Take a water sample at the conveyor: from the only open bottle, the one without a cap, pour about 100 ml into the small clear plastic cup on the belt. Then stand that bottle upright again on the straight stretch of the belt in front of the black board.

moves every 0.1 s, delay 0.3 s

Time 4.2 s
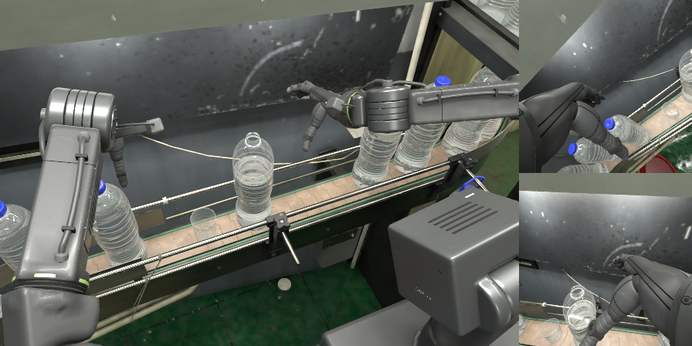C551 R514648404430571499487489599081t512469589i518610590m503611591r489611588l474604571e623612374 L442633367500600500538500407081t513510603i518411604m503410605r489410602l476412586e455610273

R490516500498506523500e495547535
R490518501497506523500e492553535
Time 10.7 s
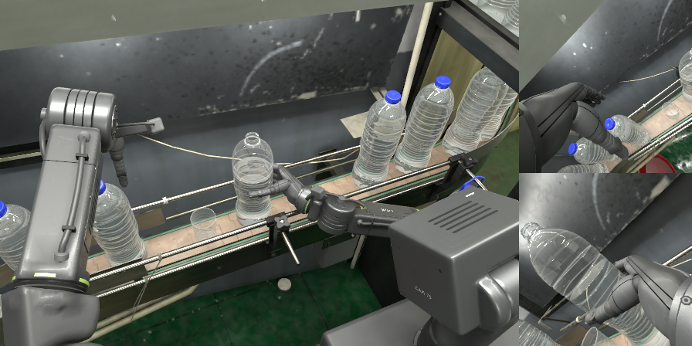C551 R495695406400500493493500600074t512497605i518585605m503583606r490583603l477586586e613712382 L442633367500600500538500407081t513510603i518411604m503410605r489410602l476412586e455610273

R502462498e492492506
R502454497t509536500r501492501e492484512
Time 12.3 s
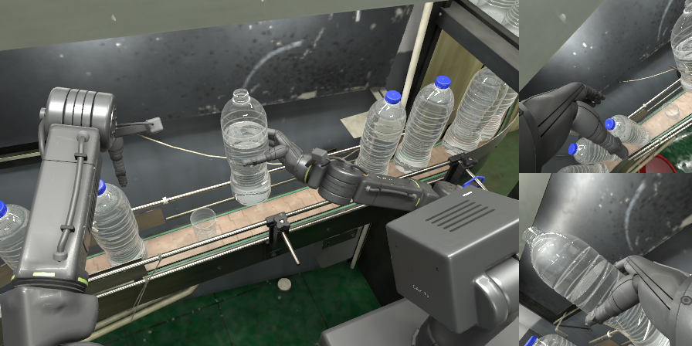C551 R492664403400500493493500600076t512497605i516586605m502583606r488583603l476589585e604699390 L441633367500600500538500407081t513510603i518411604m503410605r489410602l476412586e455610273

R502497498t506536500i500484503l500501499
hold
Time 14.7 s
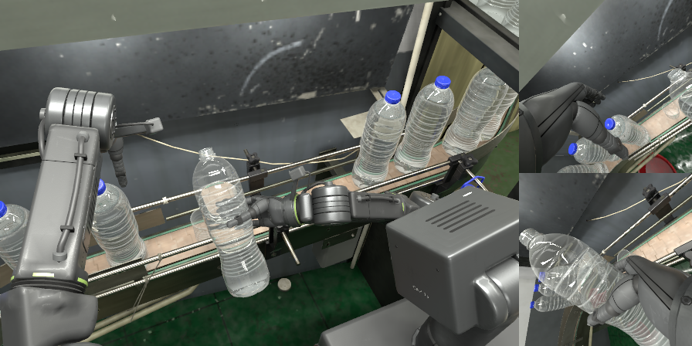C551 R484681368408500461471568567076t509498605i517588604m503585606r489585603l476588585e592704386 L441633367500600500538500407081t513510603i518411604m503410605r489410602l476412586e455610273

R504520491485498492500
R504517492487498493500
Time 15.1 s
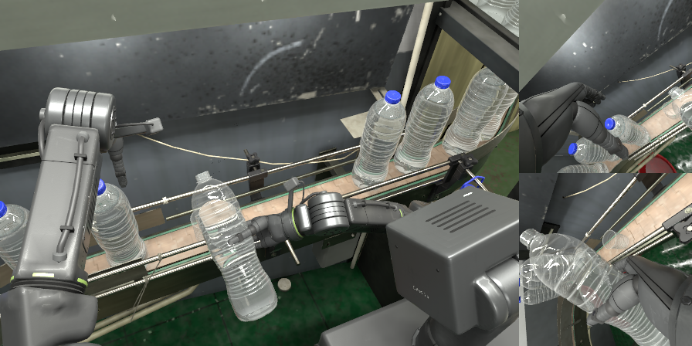C551 R484690362410499456474582552076t510498605i517588604m502585606r489585603l476588585e593708383 L441633367500600500538500407081t513510603i518411604m503410605r489410602l476412586e455610273

R503510495491499495500
R503509495492499496500
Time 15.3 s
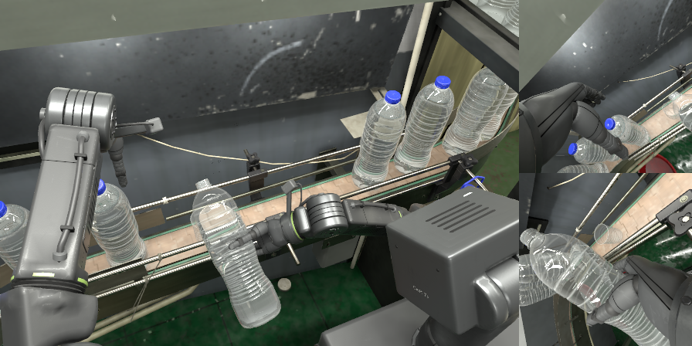C551 R485693361410500455477586545076t510498605i517588604m502585606r489585603l476588585e593710382 L441633367500600500538500407081t513510603i518411604m503410605r489410602l476412586e455610273

R502507496493499496500
R502503497495500497500
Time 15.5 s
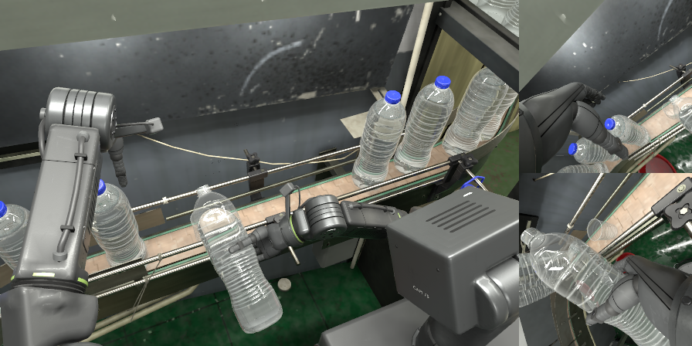C551 R485696360411500455479589541076t512498605i516588604m503585606r489585603l476588585e593711382 L441633367500600500538500407081t513510603i518411604m503410605r489410602l476412586e455610273

hold
R502498499498500499500t509532500m500481500r500490502
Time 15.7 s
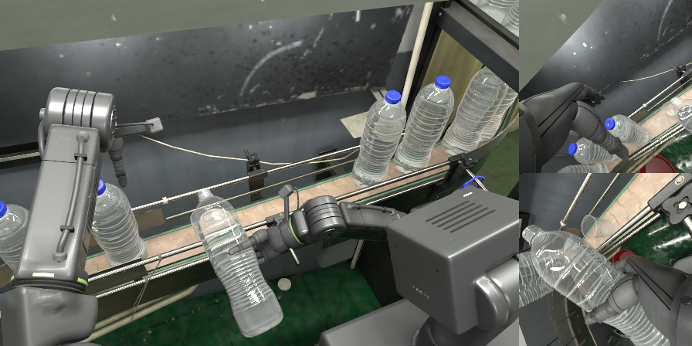C551 R485698360411500455481591537076t513498605i516588604m502585606r489585603l476588585e594712381 L441633367500600500538500407081t513510603i518411604m503410605r489410602l476412586e455610273

hold
R502498499498500499500
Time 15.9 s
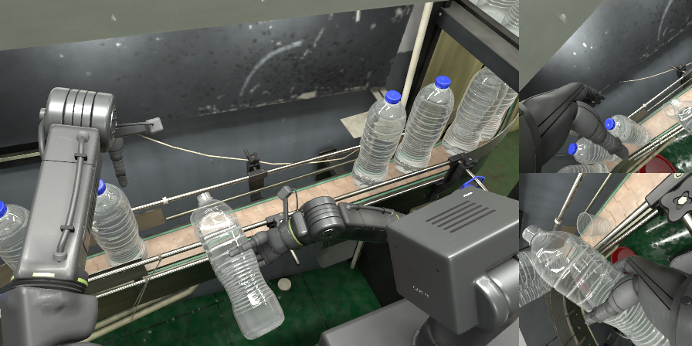C551 R485699359411500455482592535076t513498606i516588604m503585606r489585603l476588585e594712381 L441633367500600500538500407081t513510603i518411604m503410605r489410602l476412586e455610273

R501498499497500499500t507532500
R501499499495500498500
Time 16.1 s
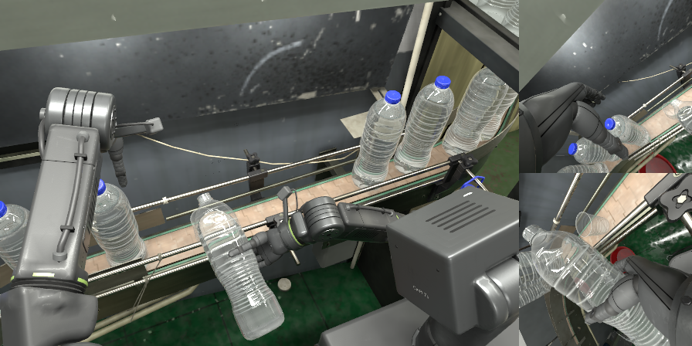C551 R485699359411500454482592535076t513498606i516588604m502585606r488585603l476588585e594712381 L441633367500600500538500407081t513510603i518411604m503410605r489410602l476412586e455610273

R500501500493500497500
R501502499491500495500
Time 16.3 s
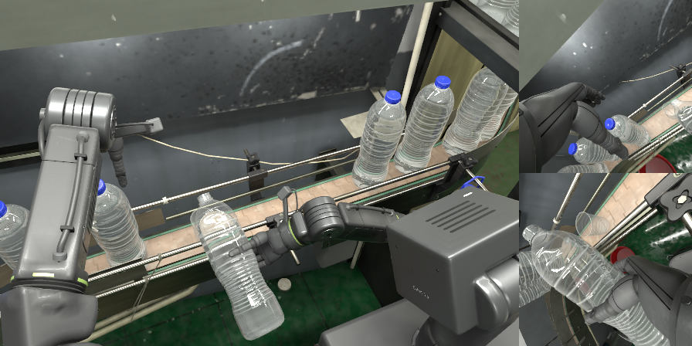C551 R485699359411500454483592534076t513498606i516588604m502585606r488585603l476588585e594712381 L441633367500600500538500407081t513510603i518411604m503410605r489410602l476412586e455610273

R502502498490500495500
R502501497489500495500
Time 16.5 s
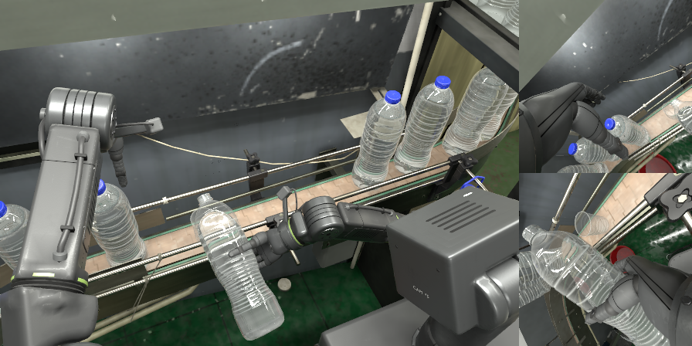C551 R485699359411500454483593532076t512498605i516588604m502585606r488585603l476588585e593712381 L441633367500600500538500407081t513510603i518411604m503410605r489410602l476412586e455610273

R502500497490500495500
R502499498490500495500t507532500i500485504r501490502
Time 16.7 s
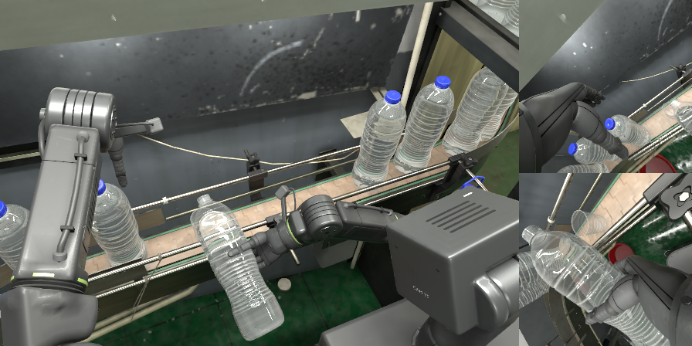C551 R485700359411500454486595528076t512498605i516588604m502585606r488585603l476588585e593712381 L441633367500600500538500407081t513510603i518411604m503410605r489410602l476412586e455610273

R502498498492500495500t502540497i501478504m501484498r501497500e498496503
R502497499493500496500e500493506
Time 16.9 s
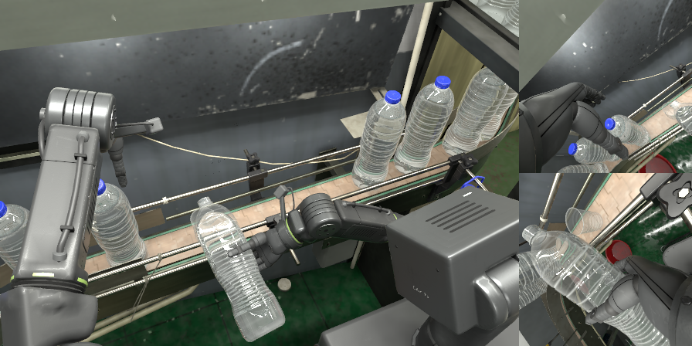C551 R485701359411500454488597522076t512498605i516588604m502585606r488585603l476588585e592713380 L441633367500600500538500407081t513510603i518411604m503410605r489410602l476412586e455610273

R502497499495500497500
R502497499496500498500e502492507
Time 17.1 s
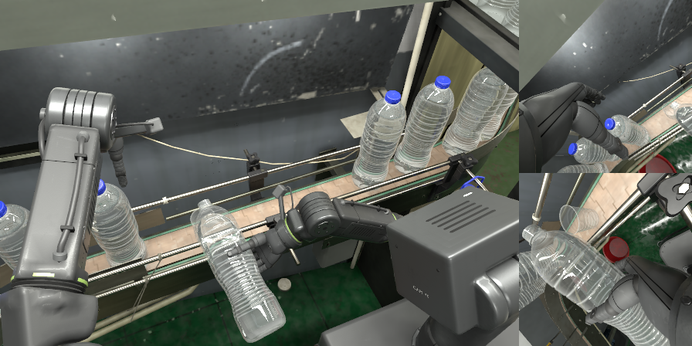C551 R485701359411500454491598517077t512498605i517590604m503585606r489585603l476588585e592712380 L441633367500600500538500407081t513510603i518411604m503410605r489410602l476412586e455610273

R502497499496500498500e502491507
R502497499
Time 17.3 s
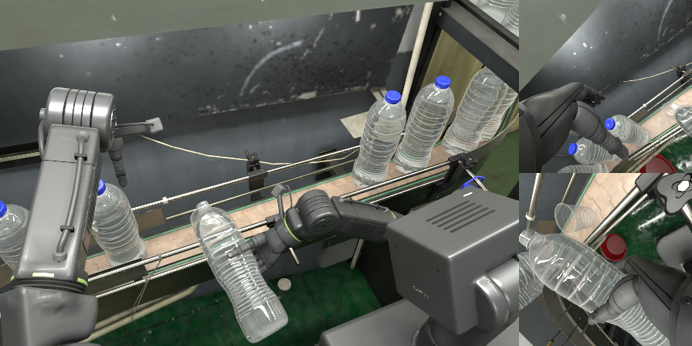C551 R485701359411500455493599514075t505501605i520589604m504588605r490589602l476588585e592711381 L441633367500600500538500407081t513510603i518411604m503410605r489410602l476412586e455610273

hold
R502497499
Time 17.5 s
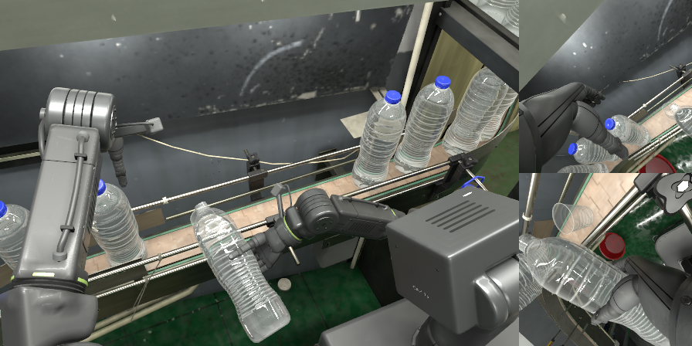C551 R485701359411500454493599513075t504501605i520589604m504588605r490589602l476589585e593710382 L441633367500600500538500407081t513510603i518411604m503410605r489410602l476412586e455610273

hold
hold
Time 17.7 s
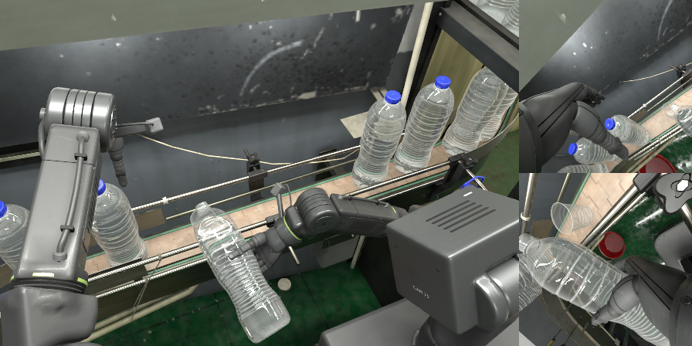C551 R485701359411500455494599511075t504501605i520589604m504588605r490589602l476589585e593709383 L441633367500600500538500407081t513510603i518411604m503410605r489410602l476412586e455609273

hold
hold
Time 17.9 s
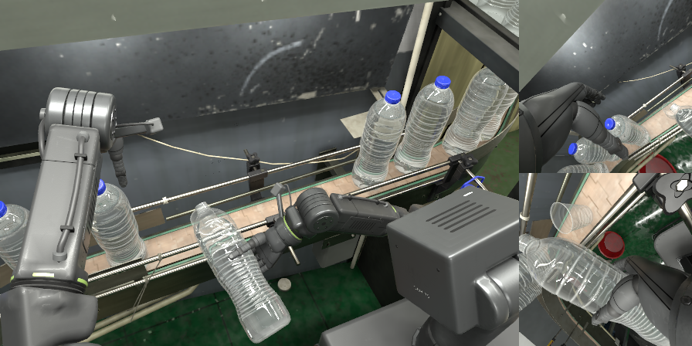C551 R485701359411500455494599511075t504502605i520589604m504588605r490589602l476589585e593709383 L441633367500600500538500407081t513510603i518411604m503410605r489410602l476412586e455610273

hold
hold
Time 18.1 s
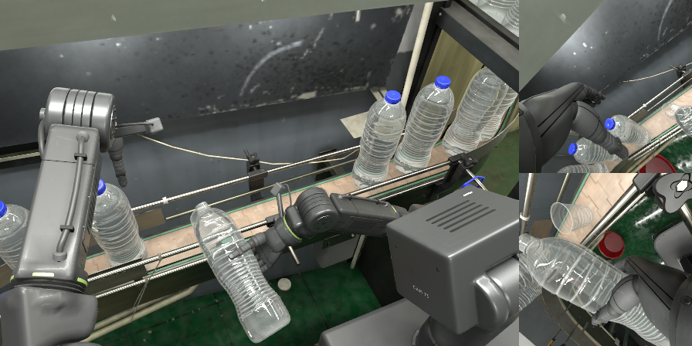C551 R485701359411500455494599511075t504502605i520589604m504588605r490589602l476589585e593709383 L441633367500600500538500407081t513510603i518411604m503410605r489410602l476412586e455610273

hold
hold
